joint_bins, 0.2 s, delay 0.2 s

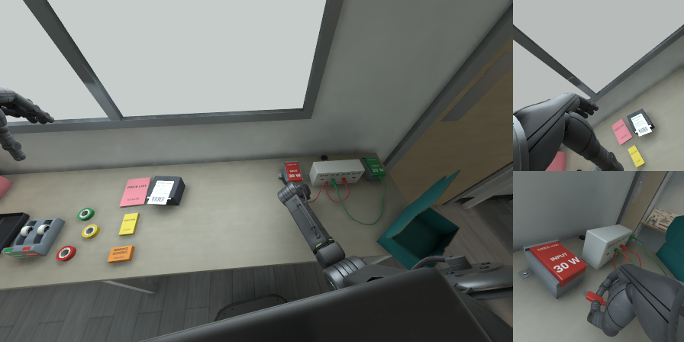R joints 9 7 -11 77 -31 -68 108, 522 -276 50, 37 9 -92, 16 -99 -3, 2, tips 15 29 91, 15 49 92, 5 38 52, -9 35 47, -18 35 43. L joints 153 75 -132 119 88 -73 42, 467 326 539, 0 0 -100, -100 0 0, 81, tips 13 10 103, 18 -89 104, 3 -90 105, -11 -90 102, -24 -88 86. Torso joints 859. Base. Head -12 52. Camera 126 -14 772, 60 -13 -79, -21 -98 0

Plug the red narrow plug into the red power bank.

141 123 133 107 122 123 144 1 128 128 128 128 128 128 128 128 128 128 128 128 128 128 128 128 128 128 128 128 128 128 255 128 128 128 128 128 128 128 128 128 128 128 128 128 128 128 128 128 128 128 128 128
